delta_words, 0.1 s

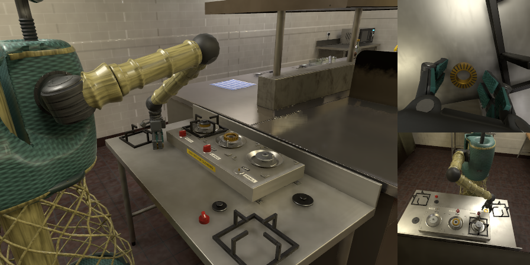R -243 633 1376, 1 100 0, -6 0 100, 76. Base. Camera 1475, -1 38 92, 100 3 0

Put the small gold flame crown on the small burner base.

R down 3 tipaway 0 B500500500
